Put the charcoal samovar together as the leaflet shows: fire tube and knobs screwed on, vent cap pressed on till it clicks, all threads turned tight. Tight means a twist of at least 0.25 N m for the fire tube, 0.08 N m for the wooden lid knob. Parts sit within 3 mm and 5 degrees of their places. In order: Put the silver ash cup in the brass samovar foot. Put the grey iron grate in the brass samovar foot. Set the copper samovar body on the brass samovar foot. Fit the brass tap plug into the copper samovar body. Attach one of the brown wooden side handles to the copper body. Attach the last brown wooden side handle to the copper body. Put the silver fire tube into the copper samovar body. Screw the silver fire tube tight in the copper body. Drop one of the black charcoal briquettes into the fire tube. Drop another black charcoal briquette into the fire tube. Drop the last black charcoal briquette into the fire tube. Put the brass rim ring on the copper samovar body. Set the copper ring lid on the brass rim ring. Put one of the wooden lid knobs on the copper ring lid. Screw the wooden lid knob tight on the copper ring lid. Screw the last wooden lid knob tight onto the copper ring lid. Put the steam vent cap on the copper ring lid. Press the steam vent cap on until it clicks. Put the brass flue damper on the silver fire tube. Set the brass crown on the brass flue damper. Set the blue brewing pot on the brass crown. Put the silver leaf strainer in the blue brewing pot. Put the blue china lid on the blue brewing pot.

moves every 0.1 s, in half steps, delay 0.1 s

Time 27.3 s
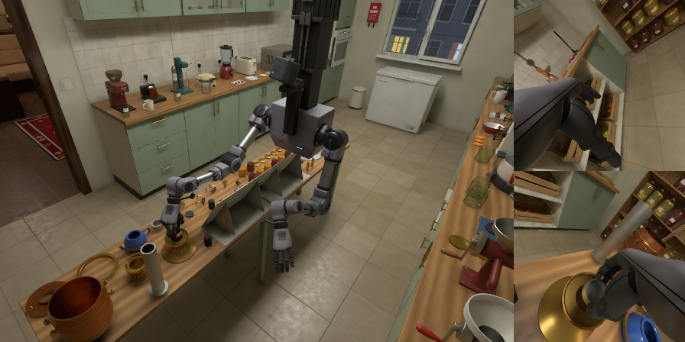C534 R409744484500600501484501401044t515517624i523575625m505576625r488543556l472540551e469697563 L531744444517597481512517598096t515512623i526395624m505394625r484394622l460398603e587732524

hold
hold
R500500500
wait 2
R500502500
R500506500
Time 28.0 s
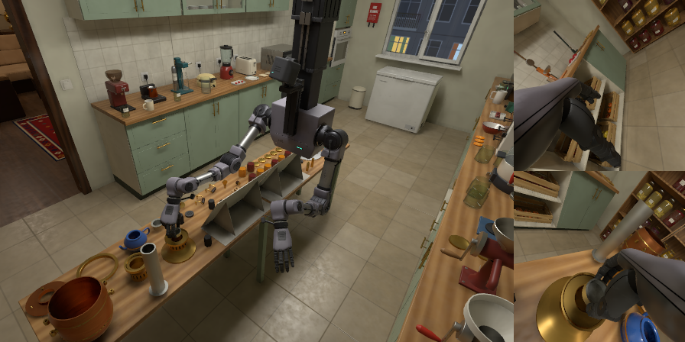C534 R409745484500600500484500401044t515517624i523575625m505576625r488543556l472540551e469697563 L531744444517597481512517598096t515512623i526395624m505394625r484394622l460398603e587732524

R500510500
R500512500
R500512500
R500510500
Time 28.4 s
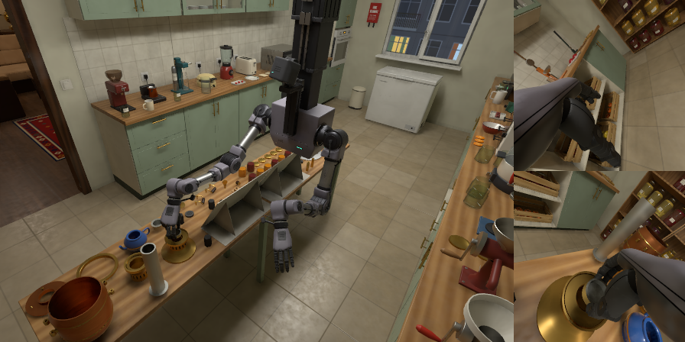C534 R409747484500600500484500401044t515517624i523575625m505576625r488543556l472540551e469697563 L531744444517597481512517598096t515512623i526395624m505394625r484394622l460398603e587732524

R500510500
R500510500
R500508500
R500508500
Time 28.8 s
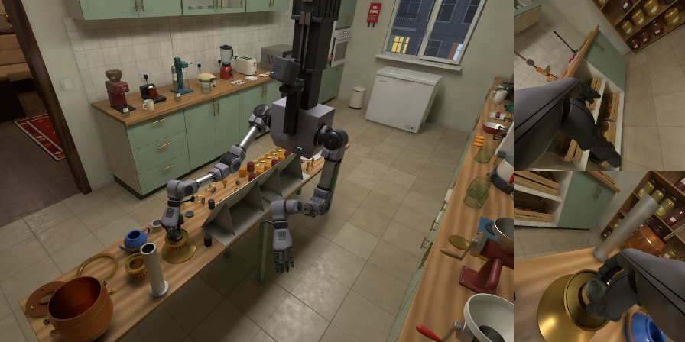C534 R409749484500600500484500401044t515517624i523575625m505576625r488543556l472540551e469697563 L531744444517597481512517598096t515512623i526395624m505394625r484394622l460398603e587732524

R500508500
R500506500
R500506500
R500508500
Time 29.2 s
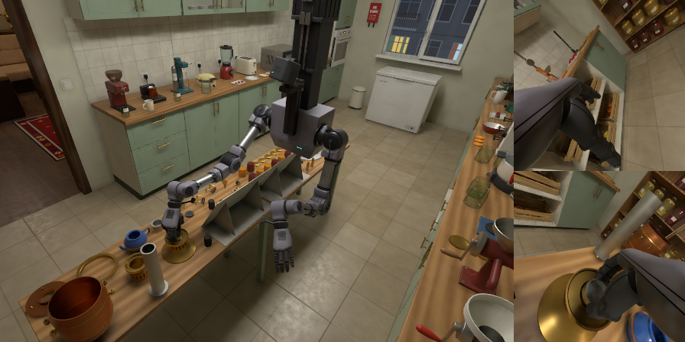C534 R409751484500600500484500401044t515517624i523575625m505576625r488543556l472540551e469697563 L531744444517597481512517598096t515512623i526395624m505394625r484394622l460398603e587732524

R500506500
hold
hold
R500500500500500498500t501511498i500495499m500495499
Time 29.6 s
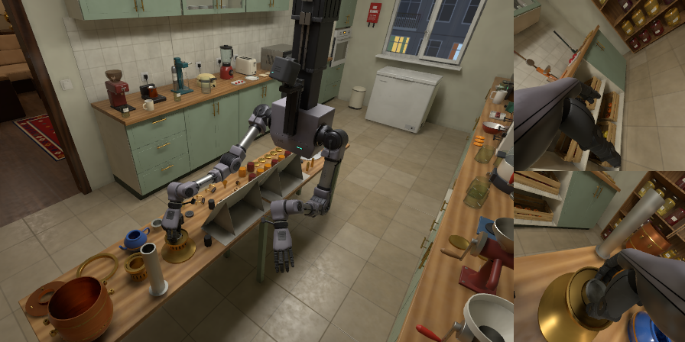C534 R409752484500600500484500401044t515517624i523575625m505576625r488543556l472540551e469697563 L531744444517597481512517598096t515512623i526395624m505394625r484394622l460398603e587732524

Rt500503500i500498500m500498500
Rt500499500i500501500m500501500
hold
Rt500499500i500501500m500501500
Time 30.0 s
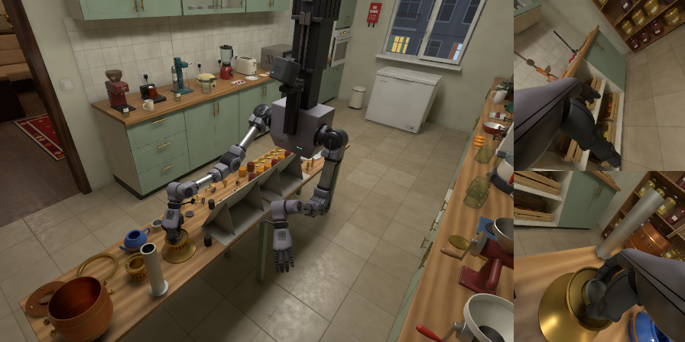C534 R409752484501600500484501401047t515515625i523576625m505577625r488543556l472540551e469696563 L531744444517597481512517598096t515512623i526395624m505394625r484394622l460398603e587732524

Ri500501500m500501500
Rt500497500i500504500m500504500r500500501l500500501
Rt500494500i501507500m500507500r500498505l500499504
Ri501507500r500497506
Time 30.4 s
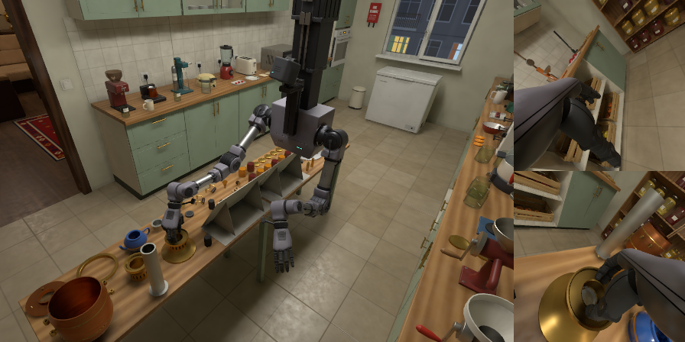C534 R409752484501600500484501401053t515512625i523580625m505581625r488542558l472540552e469696563 L531744444517597481512517598096t515512623i526395624m505394625r484394622l460398603e587732524

Rr500498507l500499504
R500498500r500499505l500499504
R500494500l500499504
R500486502r500500502l500499503
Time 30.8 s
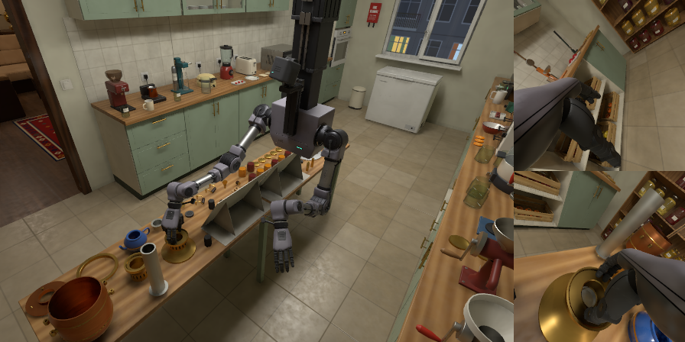C534 R409752484501600500484501401060t515509625i524584625m505584625r489540565l473539557e469696563 L531744444517597481512517598096t515512623i526395624m505394625r484394622l460398603e587732524

R503476507500500502500l500499502
R505468517500498502500
R512468537502492500500
R517472556502488500500
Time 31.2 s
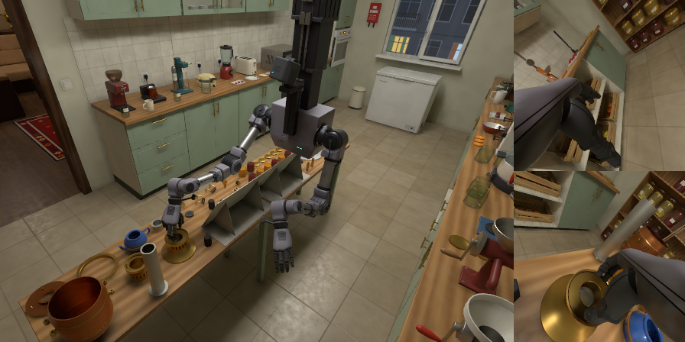C534 R411745488500600501487501401061t515509625i524584625m505584625r489540566l473538559e471702566 L531744444517597481512517598096t515512623i526395624m505394625r484394622l460398603e587732524

R522480575500484498500
R527486590501482496500
R530488597502480498500
R530490595502480498500
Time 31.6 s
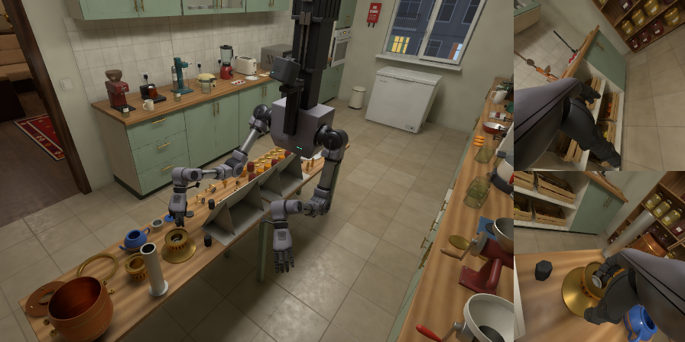C534 R416741507499600501499501400061t515509625i524584625m505584625r489540566l473538559e473715580 L531744444517597481512517598096t515512623i526395624m505394625r484394622l460398603e587732524

R528492594503480496500
R526494596503478496500
R517506590503480496500
R504522580501482496500
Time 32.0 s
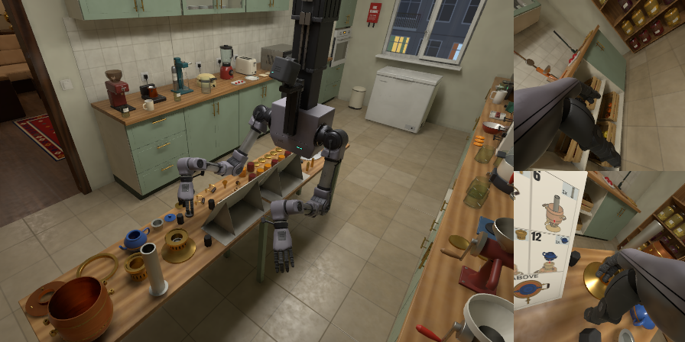C534 R422740527500600502514502401061t515509625i524584625m505584625r489540566l473538559e471722598 L531744444517597481512517598096t515512623i526395624m505394625r484394622l460398603e587732524

R490542567500484498500
R476558559500484500500
R466570553498486500500
R464572546498486500500
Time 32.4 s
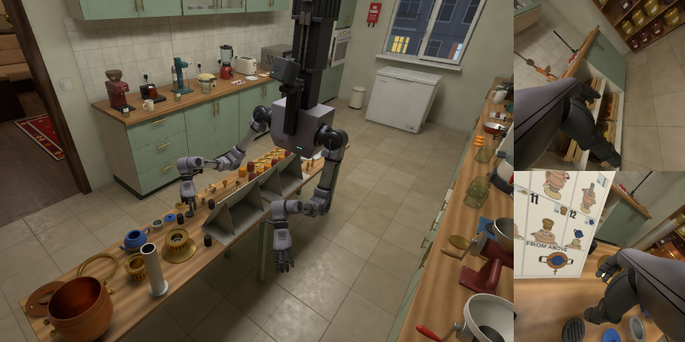C534 R417752540500600501526501403061t515509625i524584625m505584625r489540566l473538559e467723613 L531744444517597481512517598096t515512623i526395624m505394625r484394622l460398603e587732524

R466570543498488500500
R470560535498490500500
R479542525498494502500
R487524514500496502500
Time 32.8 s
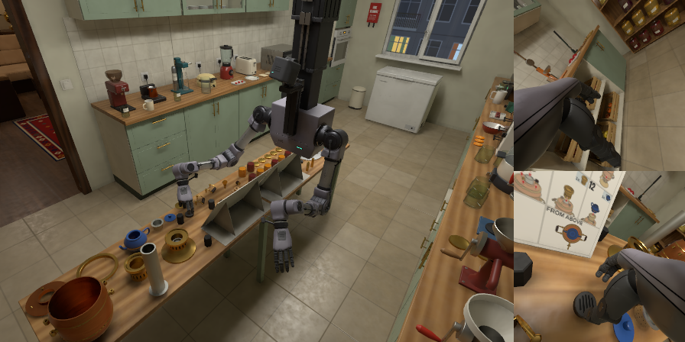C534 R411764547500600500533500406061t515509625i524584625m505584625r489540566l473538559e464722617 L531744444517597481512517598096t515512623i526395624m505394625r484394622l460398603e587732524

R495512507
hold
hold
hold
hold
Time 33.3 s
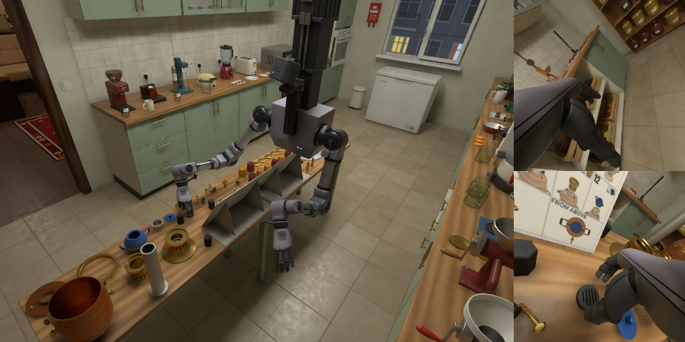C534 R410766549500600500534500406061t515509625i524584625m505584625r489540566l473538559e463721618 L531744444517597481512517598096t515512623i526395624m505394625r484394622l460398603e587732524

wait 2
R500504500
R500510500
R500516498
R500522498498498500500
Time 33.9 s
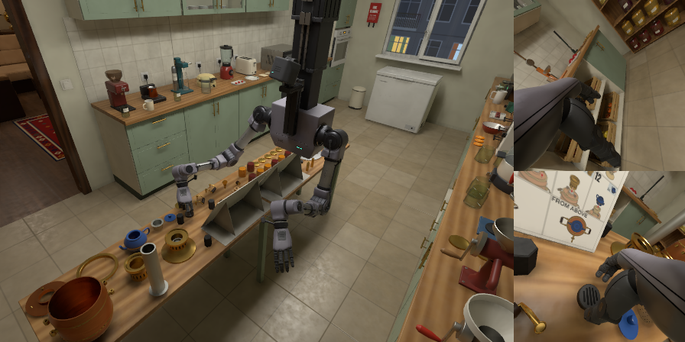C534 R410768549500600500534500406061t515509625i524584625m505584625r489540566l473538559e464721618 L531744444517597481512517598096t515512623i526395624m505394625r484394622l460398603e587732524

R498526500
R498524502
R500518500
R500512498t500501500i500498500m500498500
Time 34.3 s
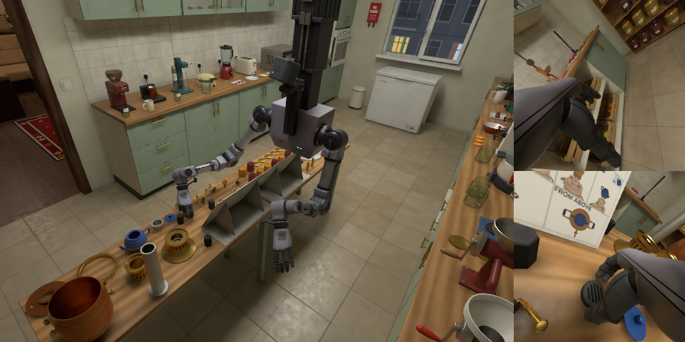C534 R410773548500600500535500406061t515509625i524584625m505584625r489540566l473538559e464722616 L531744444517597481512517598096t515512623i526395624m505394625r484394622l460398603e587732524

R500506498t500505500i500495500m500495500
R500502500500498500500
Ri500495500m500495500
R500500500500502500500t500504500i500495500m500495500
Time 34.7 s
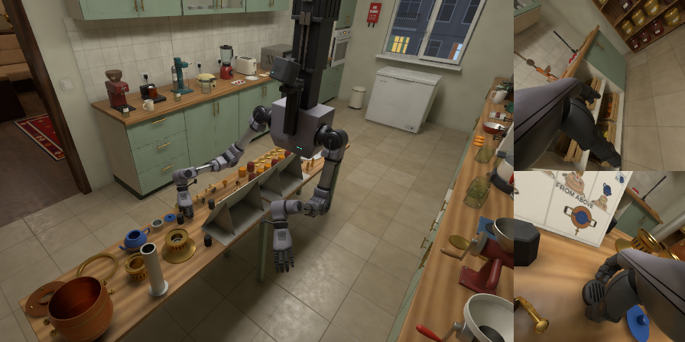C534 R410774548500600499536499407051t515513625i523579625m505579625r489540566l473538559e464722616 L531744444517597481512517598096t515512623i526395624m505394625r484394622l460398603e587732524

Rt500504500i500495500m500495500
Rt500504500i500495500m500495500
Rt500498500i500495500m500495500
Rt501504500i500499500m500499500
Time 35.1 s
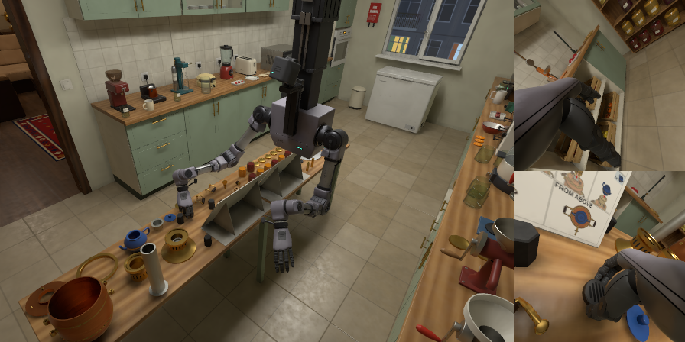C534 R410774548500600499535499406045t515515625i523575625m505575625r489540566l473538559e464722616 L531744444517597481512517598096t515512623i526395624m505394625r484394622l460398603e587732524

Rt501511499i500498500m500497499r500500498l500500498
R500500500500498500500t501518497i500496499m500496498r500500497
R500500500t501516497i500494499m500494498l500500497
Rt501516498i499491499m500491498r500500497
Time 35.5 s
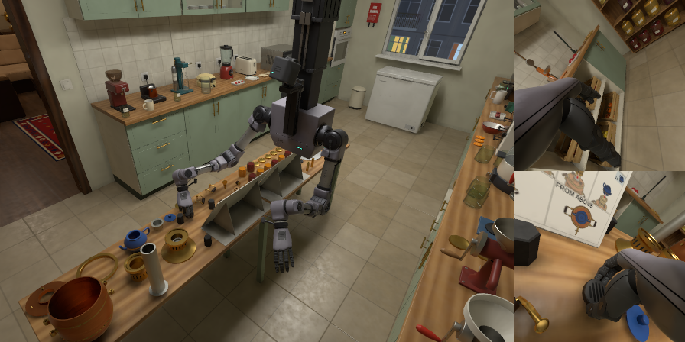C534 R410774548500600499535499406043t515517624i523575625m505575625r489540563l473538557e464722616 L531744444517597481512517598096t515512623i526395624m505394625r484394622l460398603e587732524

R500500500500502500500t501514498r500500497l500500498
Rl500500498
Rt501516497r500500497l500500498
hold
Rm500492498r500501497l500501498
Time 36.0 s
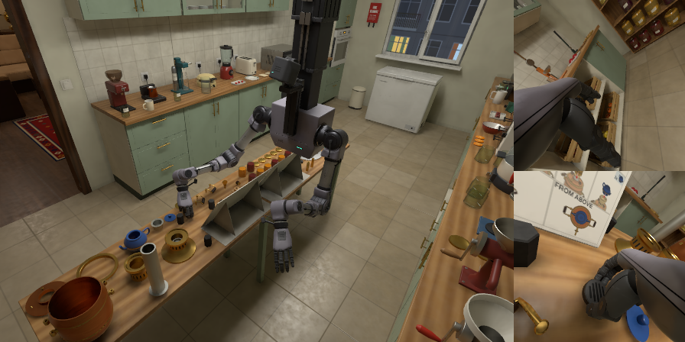C534 R410774548500600499535499406043t515517624i523574626m505574625r489540560l473538554e464722616 L531744444517597481512517598096t515512623i526395624m505394625r484394622l460398603e587732524

R500498500
R500492500
R500484500r500501499l500501498
R501470496
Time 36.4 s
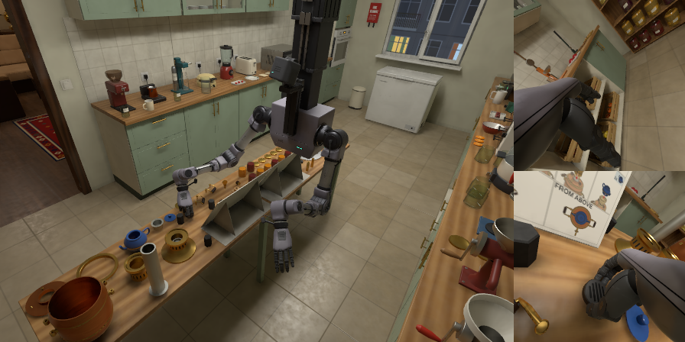C534 R410773548500600500535500406043t515517624i523574626m505574625r488541557l473538553e464722617 L531744444517597481512517598096t515512623i526395624m505394625r484394622l460398603e587732524

R505456493500502500500
R513440484500504500500r500501499l500501499
R523430475500506500500
R533426463500508498500
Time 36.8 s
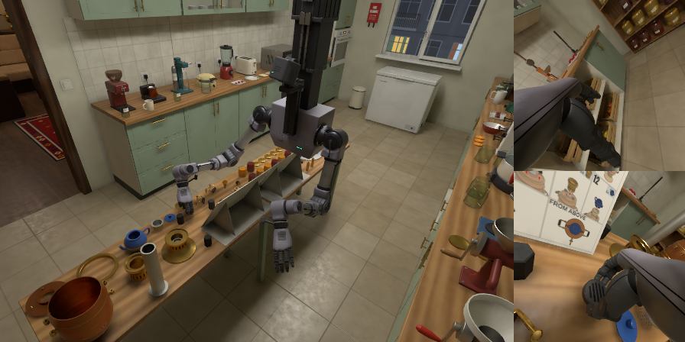C534 R412762546500600499533500405043t515517624i523574626m505574625r488542556l472540551e464722617 L531744444517597481512517598096t515512623i526395624m505394625r484394622l460398603e587732524

R538424456500510498500
R541420450500512500500
R541420452500512500500
R539424452500512500500
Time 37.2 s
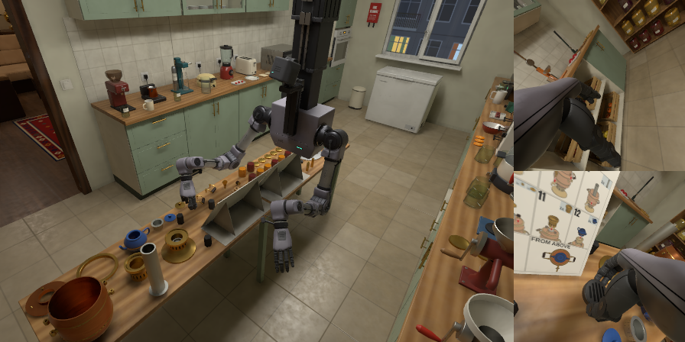C534 R421745536500600499525500403043t515517624i523574626m505574626r488543556l472540551e468724609 L531744444517597481512517598096t515512623i526395624m505394625r484394622l460398603e587732524

R534428447500512500500
R520448443500514498500
R505470436500514498500
R486496427500516500500
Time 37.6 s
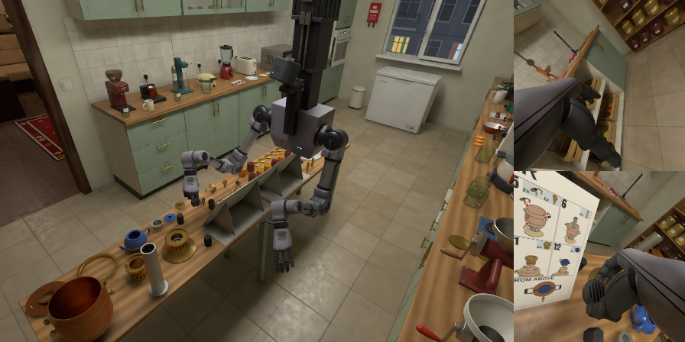C534 R427732524500600499514499401043t515517624i523574626m505574626r488543556l472540551e473722593 L531744444517597481512517598096t515512623i526395624m505394625r484394622l460398603e587732524

R469516420500518502500
R462528416500518502500
R458532416500518502500
R456534413500518502500
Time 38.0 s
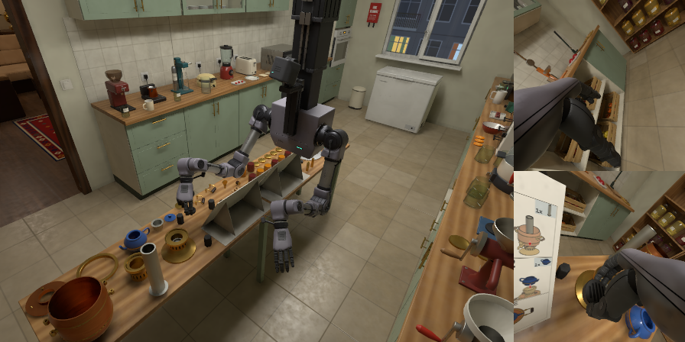C534 R421735509501600500503500400043t515517624i523574626m505574626r488543556l472540551e474717581 L531744444517597481512517598096t515512623i526395624m505394625r484394622l460398603e587732524

R458534416500518502500
R460532424500518502500
R467526435498516502500
R475518455497510504500
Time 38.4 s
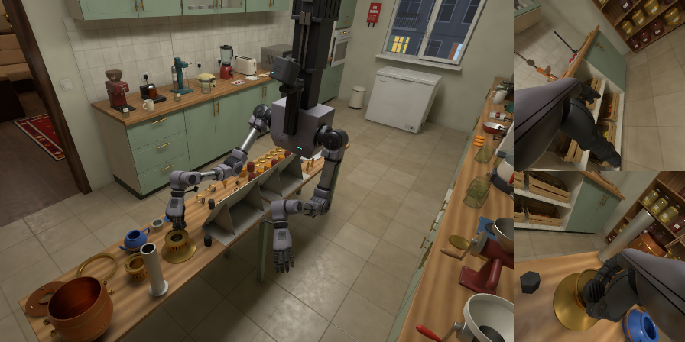C534 R412743489501600501488501401043t515517624i523574626m505574626r488543556l472540551e470701566 L531744444517597481512518598096t515512623i526395624m505394625r484394622l460398603e587732524

R484512473499506504500
R492508488
hold
hold
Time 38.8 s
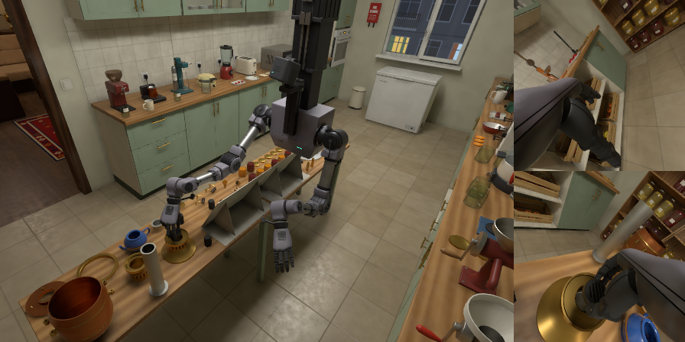C534 R409745484500600500485500401043t515517624i523574626m505574626r488543556l472540551e469696563 L531744444517597481512517598096t515512623i526395624m505394625r484394622l460398603e587732524

hold
hold
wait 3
R500502500
R500506500498500500500
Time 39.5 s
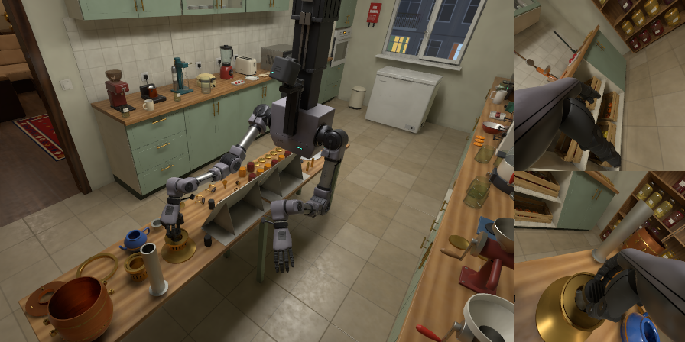C534 R409745484500600500484500401043t515517624i523574626m505574626r488543556l472540551e469697563 L531744444517597481512517598096t515512623i526395624m505394625r484394622l460398603e587732524

R500508500
R500510500498500500500
R500510500
R500512500498500500500
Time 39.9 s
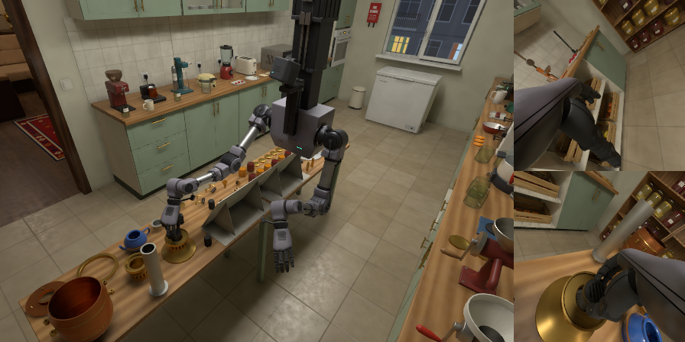C534 R409747484500600499484499401043t515517624i523574626m505574626r488543556l472540551e469697564 L531744444517597481512517598096t515512623i526395624m505394625r484394622l460398603e587732524

R500510500
R500510500498500498500
R500508500
R498506500
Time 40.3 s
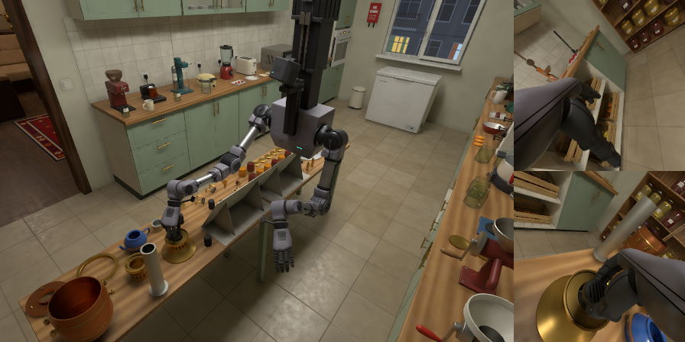C534 R409749484501600498484498401043t515517624i523574626m505574626r488543556l472540551e469698564 L531744444517597481512517598096t515512623i526395624m505394625r484394622l460398603e587732524

R500508500
R500506500
R500506498
R500506498
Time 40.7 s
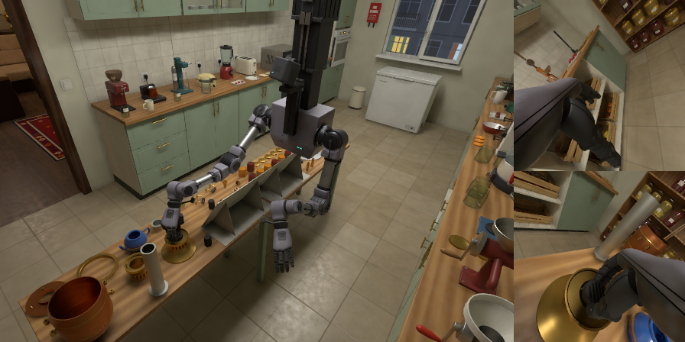C534 R409751484501600497484498401043t515517624i523574626m505574626r488543556l472540551e469697564 L531744444517597481512517598096t515512623i526395624m505394625r484394622l460398603e587732524

R500506500
hold
R500500500
Rt500515498i500492498
